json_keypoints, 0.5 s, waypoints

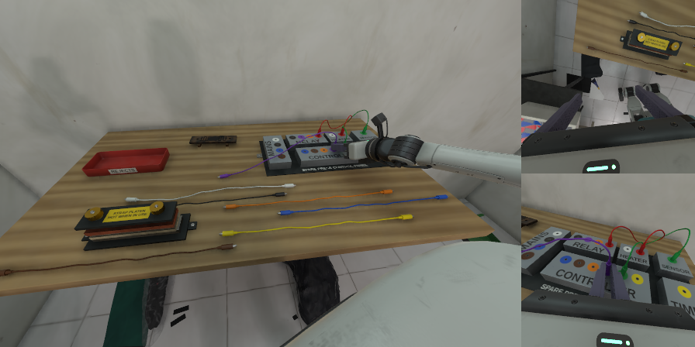R 521 -572 57, 85 -17 -49, -20 -98 -2, 12. L 408 328 287, 0 0 -100, 0 -100 0, 128. Base. Head -29 42. Camera 141 -38 441, 66 -36 -66, -48 -88 0
{"right": {"points": [419.1, -551.5, 116.3, 524.6, -556.2, 57.2, 518.2, -587.1, 56.6]}, "left": {"points": [408.2, 328.0, 406.5, 408.5, 253.8, 286.7, 408.5, 401.8, 286.4]}, "base": [0.0, 0.0, 0.000], "head": [-0.498, 0.726]}

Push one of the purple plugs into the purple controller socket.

{"right": {"points": [419.2, -552.1, 107.0, 521.5, -563.0, 44.4, 517.3, -582.6, 44.2]}, "left": {"points": [410.5, 325.8, 406.4, 410.5, 251.8, 286.4, 410.5, 399.8, 286.4]}, "base": [0.2, 0.0, 0.000]}
